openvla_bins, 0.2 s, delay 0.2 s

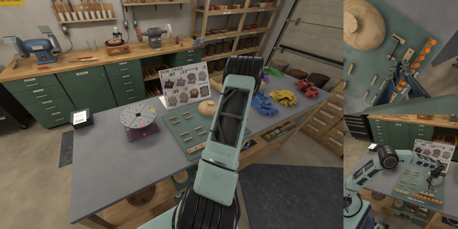R 348 17 886, 0 72 69, 95 21 -22, 8. Base. Camera 716, 0 -73 -68

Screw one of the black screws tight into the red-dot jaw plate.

82 125 121 129 79 80 0 128 128 128
